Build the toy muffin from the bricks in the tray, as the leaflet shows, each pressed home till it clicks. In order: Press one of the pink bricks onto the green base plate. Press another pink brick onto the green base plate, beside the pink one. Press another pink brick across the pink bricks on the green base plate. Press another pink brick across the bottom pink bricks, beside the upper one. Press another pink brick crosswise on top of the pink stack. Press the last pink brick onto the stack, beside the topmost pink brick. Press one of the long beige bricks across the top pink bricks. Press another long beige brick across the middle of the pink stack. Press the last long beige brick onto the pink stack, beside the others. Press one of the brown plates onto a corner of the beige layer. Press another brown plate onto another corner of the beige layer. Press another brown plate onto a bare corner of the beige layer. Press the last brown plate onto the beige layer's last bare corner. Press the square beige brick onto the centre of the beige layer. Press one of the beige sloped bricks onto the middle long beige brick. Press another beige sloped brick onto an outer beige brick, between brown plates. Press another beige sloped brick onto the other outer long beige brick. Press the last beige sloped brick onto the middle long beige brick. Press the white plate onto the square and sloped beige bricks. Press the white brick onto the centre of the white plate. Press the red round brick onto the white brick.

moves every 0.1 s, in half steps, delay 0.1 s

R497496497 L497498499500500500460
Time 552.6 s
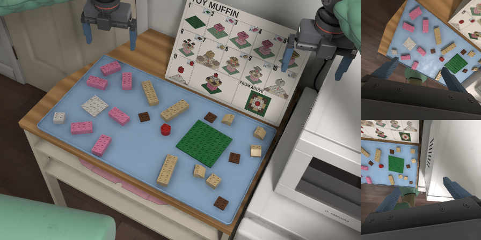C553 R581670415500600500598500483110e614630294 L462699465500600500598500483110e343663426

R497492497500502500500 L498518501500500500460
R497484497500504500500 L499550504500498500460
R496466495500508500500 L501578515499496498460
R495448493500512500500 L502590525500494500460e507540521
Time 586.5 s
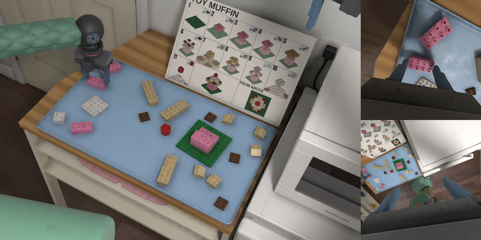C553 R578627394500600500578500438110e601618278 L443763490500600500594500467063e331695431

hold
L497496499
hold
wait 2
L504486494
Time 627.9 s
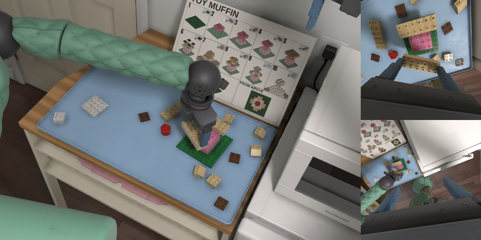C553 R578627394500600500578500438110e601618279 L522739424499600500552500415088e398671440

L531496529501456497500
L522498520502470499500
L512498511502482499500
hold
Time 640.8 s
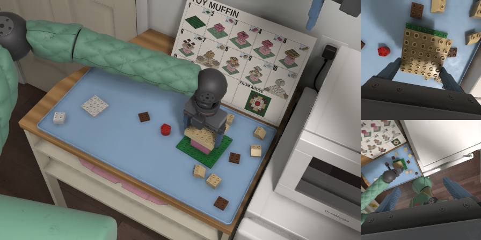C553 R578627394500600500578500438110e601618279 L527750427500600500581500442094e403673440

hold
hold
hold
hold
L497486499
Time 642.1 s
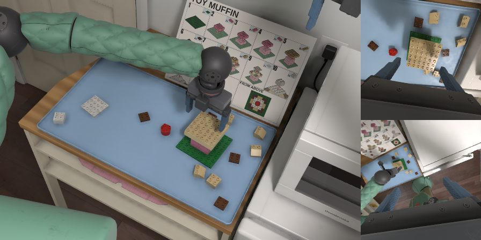C553 R578627394500600500578500438110e601618279 L529736433500600500581500442089e403668438

L523532579499498498463
L522546575
L518560564
L512570547e532550512
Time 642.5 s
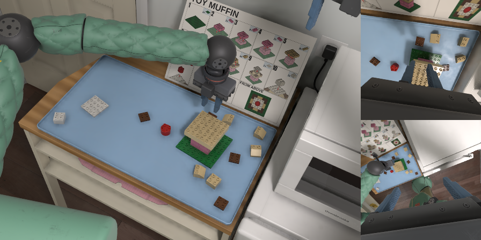C553 R578627394500600500578500438110e601618279 L534743449500600499582499443030e408675440

L509568533
L504556518
L501546508502500499500
L498530501
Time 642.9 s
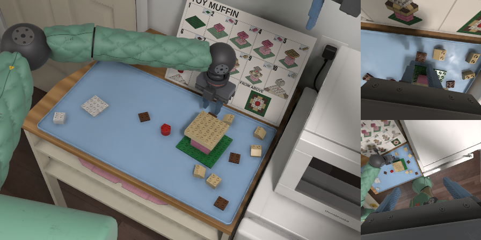C553 R578627394500600500578500438110e601618279 L536757457500600499582499443030e411684442

L499516498
L499506498
hold
hold
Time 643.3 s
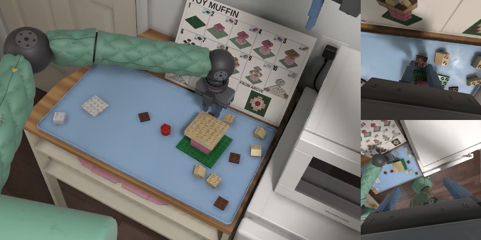C553 R578627394500600500578500438110e601618279 L537762457500600500582500443030e412686443

hold
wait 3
L498504501
L498510501
L498512501e515510501
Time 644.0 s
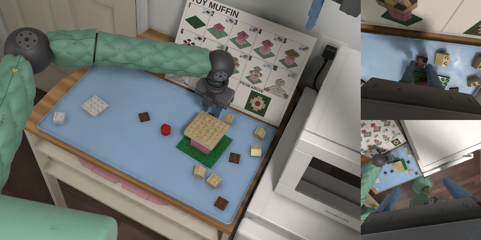C553 R578627394500600500578500438110e601618279 L537764457500600500582500443030e412687443

L497510499
L499506498
L497504499
L497502499
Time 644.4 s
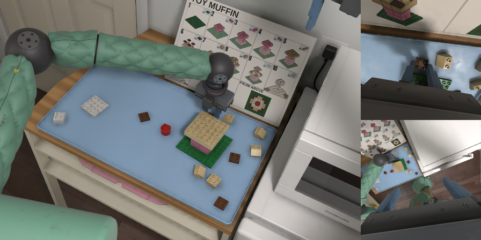C553 R578627394500600500578500438110e601618279 L537766458500600500582500443030e413687443

hold
hold
L499496498500500500482
hold
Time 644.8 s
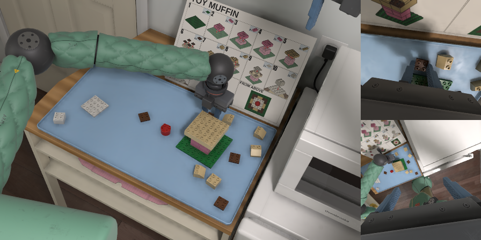C553 R578627394500600500578500438110e601618279 L537766458500600500582500443030e413688443

L497496499
hold
hold
hold
L497486499
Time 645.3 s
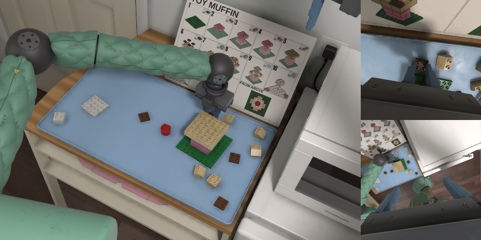C553 R578627394500600500578500438110e601618279 L537766458500600500582500443024e413688443

L497472499
L497450497
L495428491e504472492
L487408481e496456489
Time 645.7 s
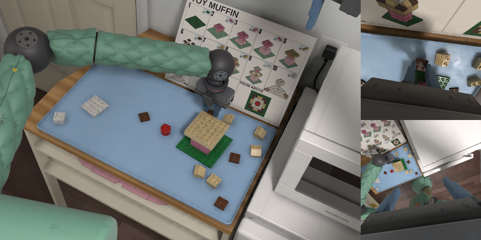C553 R578627394500600500578500438110e601618279 L537761458500600500582500443024e412685443

L479396469e485450486
L468402452
L459422438
L453450425
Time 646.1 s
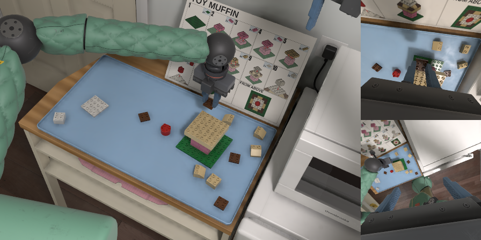C553 R578627394500600500578500438110e601618279 L532739450501600500582500443024e404672439

L449478422e465480496
L456510430e474494499
L465532442
L475538460
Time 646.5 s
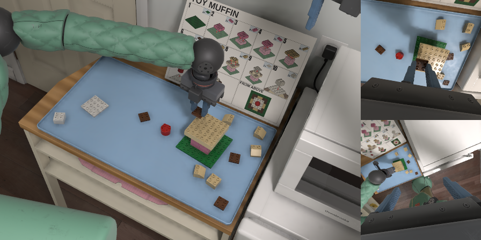C553 R578627394500600500578500438110e601618279 L522737434500600500582500443024e396669438

L484526478
L492514488
hold
hold
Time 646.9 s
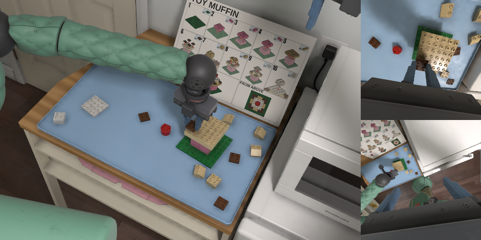C553 R578627394500600500578500438110e601618279 L520742430500600500582500443024e395670439

hold
hold
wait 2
L497502499500502500500
L497506499
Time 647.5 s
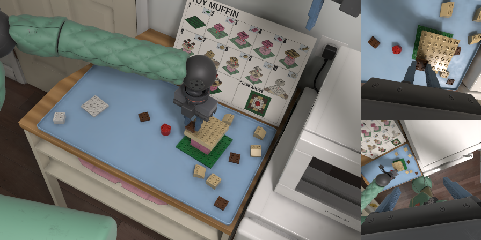C553 R578627394500600500578500438110e601618279 L520743430500600500582500442024e395670439

L497506499
L497506499
L497508497
L497512497
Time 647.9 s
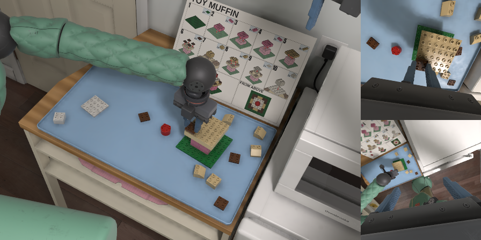C553 R578627394500600500578500438110e601618279 L520745430500600500581500442024e395671440

L497514499
L497518499501500502500
L497514499
hold
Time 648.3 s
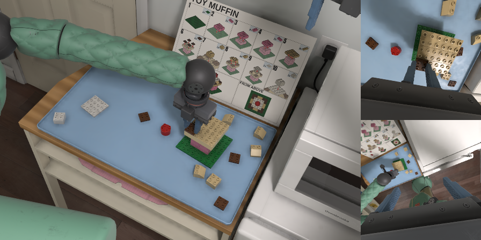C553 R577627394500600500578500438110e601618279 L520746430500600500581500442024e395672440

L497506499
L497500499
L497498499500500500500
hold
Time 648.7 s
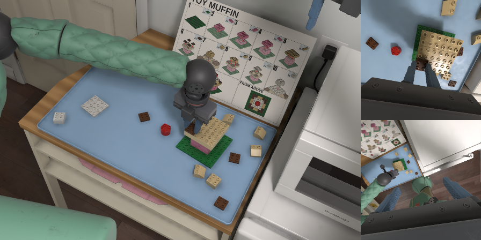C553 R578627394500600500578500438110e601618279 L520746430500600500581500442024e395672440

hold
L497498497500500500510
L497498499500500500507e509502501
Le509502501
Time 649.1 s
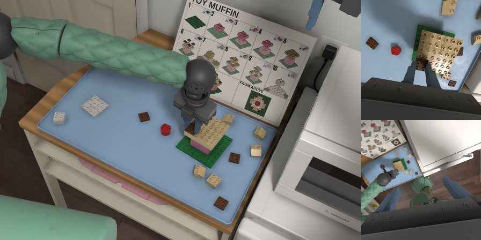C553 R578627394500600500578500438110e601618279 L520746430500600500581500442024e395672440

hold
hold
hold
L497486499
L497476499
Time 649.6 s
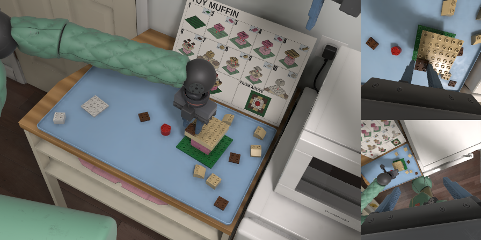C553 R578627394500600500578500438110e601618279 L520746430500600500581500442031e395671440

L491466503500504500500
L482466509500508500500
L469478519500514500500
L453496529500522500500e461516505
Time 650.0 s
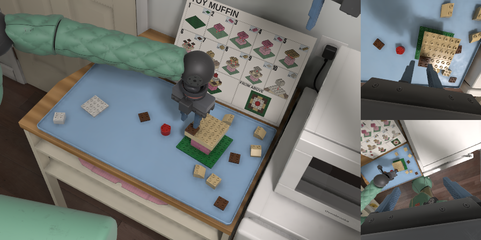C553 R578627394500600500578500438110e601618279 L517739432500600500579500439031e393670439

L437516543500530500500e444528509
L423528552500538500500e430544512
L413542560500542500500e421554511
L407552562500544500500e420556507
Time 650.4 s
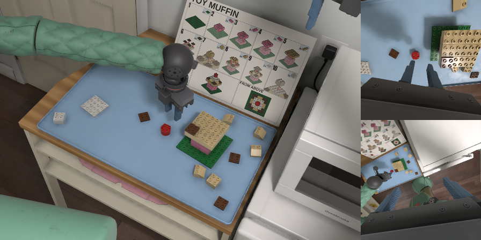C553 R577627394500600500578500438110e601618279 L503744442500600500562500421031e380674440

L418558556500540500500e430556506
L432558547502534499500e446552504
L449550535502526499500e461544503
L460540525500518500500e475534502
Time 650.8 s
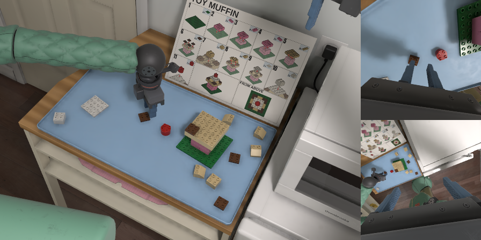C553 R578627394500600500578500438110e601618278 L487757454500600500537500407031e364685441

L477524512500510500500
L489514504
hold
L497500499
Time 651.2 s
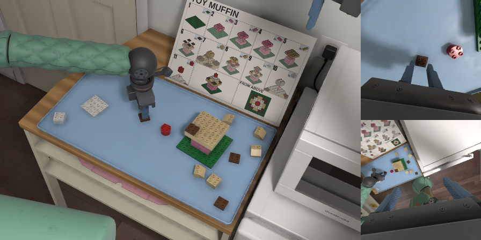C553 R578627394500600500578500438110e601618278 L483762456500600500531500405031e358690441

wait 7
L499496498
hold
hold
hold
hold
hold
hold
L501504497
L503512497501502502500
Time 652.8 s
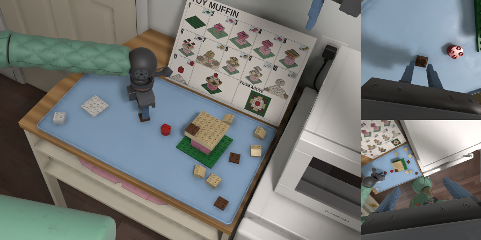C553 R578627394500600500578500438110e601618279 L483762456500600500531500405031e359690441

L501514497
L499512498500500500500
L497508499
L497504499
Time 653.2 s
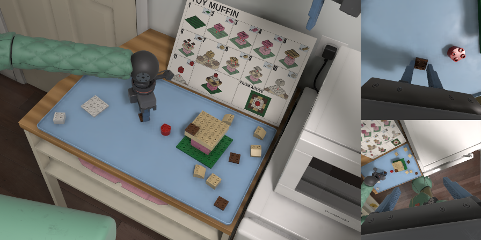C553 R578627394500600500578500438110e601618279 L484765456499600500531500405031e360691441

L497500499
hold
L497498499500500500481
hold
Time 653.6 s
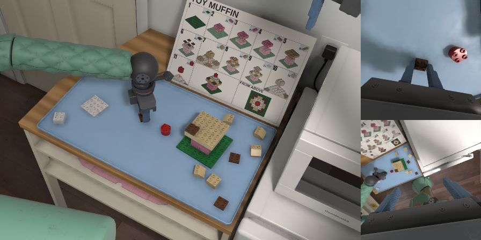C553 R578627394500600500578500438110e601618279 L484766456500600500531500405031e360692441

hold
L499496498
hold
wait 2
L497486499
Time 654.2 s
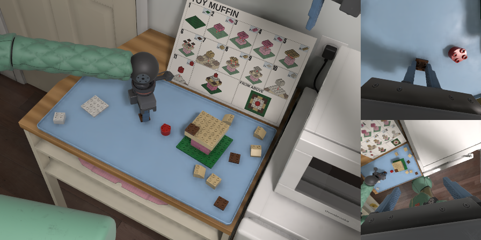C553 R578627394500600500578500438110e601618279 L484766456500600500531500405024e360692441

L499472498
L507450495500498500500
L514430493500494500500e520468497
L530416489500488500500e533458497
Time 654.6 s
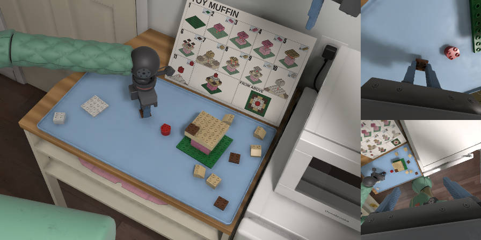C553 R578627394500600500578500438110e601618278 L485759456500600500532500405024e360689441

L546412486500482500500e551456499
L565428479500474500500e569464503
L581450476500466500500e584468504
L594474471500460500500e599478505
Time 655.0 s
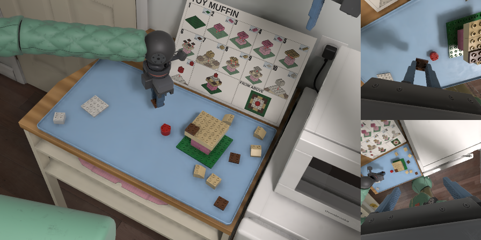C553 R578627394500600500578500438110e601618278 L496743453499600500547500411024e369679440

L603486468502458499500e608484505
L597496468502460499500e604488501
L584498473499464498500e591494500
L569498478499470498500e576500499
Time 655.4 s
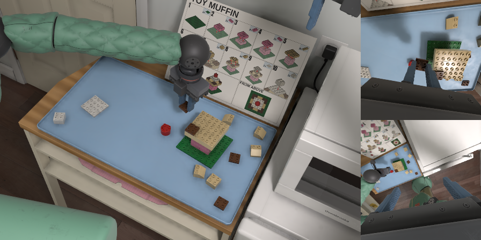C553 R578627394500600500578500438110e601618279 L517741447499600500571501429024e390674440

L553500483501478497500e561502498
L534504488502486499500
L520506491500490500500
L509502495
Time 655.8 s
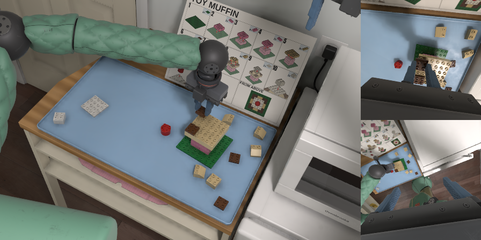C553 R578627394500600500578500438110e601618279 L528742444499600500581501441024e402672440

hold
hold
hold
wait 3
L499502498
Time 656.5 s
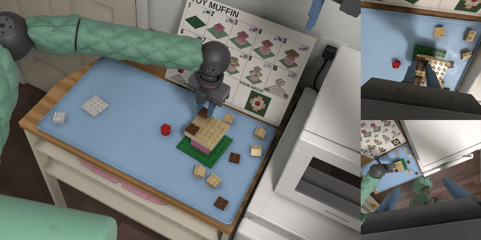C553 R578627394500600500578500438110e601618279 L529743443499600500581501442024e404673440

L499506496501500497500
L499506496
L497504499
L497508499
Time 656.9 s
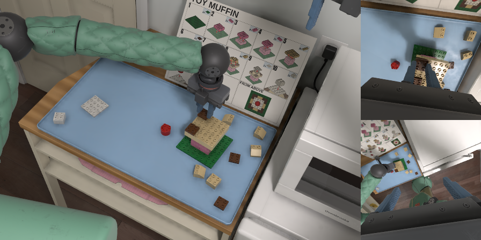C553 R578627394500600500578500438110e601618279 L529744443500600500581500442024e403673440

L497512499
L497514499
L497518499
L497516499
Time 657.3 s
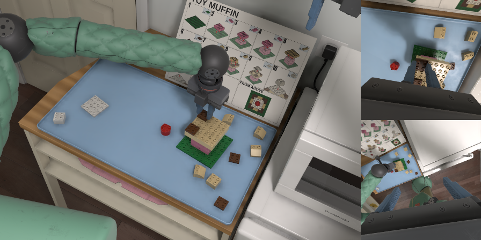C553 R578627394500600500578500438110e601618279 L529746443500600500581500442024e403674440

L497514497
L497506497
L497500497
L497498497
hold
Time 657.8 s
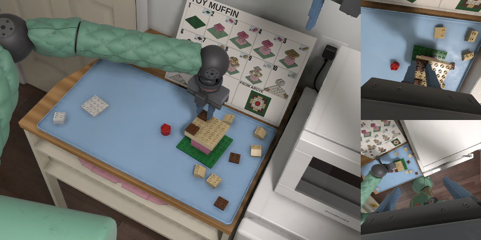C553 R578627394500600500578500438110e601618279 L529746443500600500581500442024e403675440

hold
L497498497500500500510
L497498499500500500507
hold
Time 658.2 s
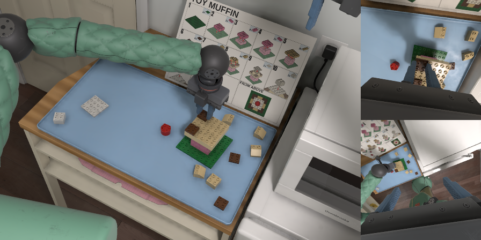C553 R578627394500600500578500438110e601618279 L529746443500600500581500442024e403675440

hold
hold
hold
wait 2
L497486499
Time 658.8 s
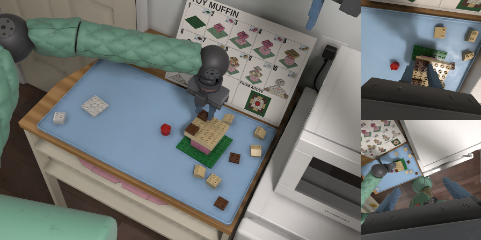C553 R578627394500600500578500438110e601618279 L529746443500600500581500442031e403675440

L499474496e509492497
L499456490500506500500e511486494
L502444480500514500500e510484492
L504450463500526500500e513490495
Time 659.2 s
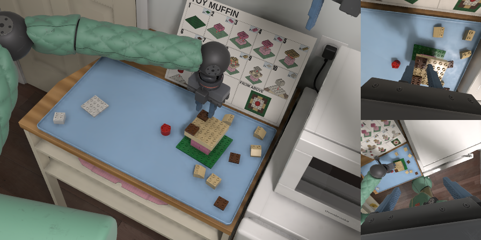C553 R578627394500600500578500438110e601618279 L529741443500600500580500440031e403672439

L507470442500540500500e518498498
L512492419500556500500e526512501
L515508404500568500500e534524505
L518524383500582500500e545534507
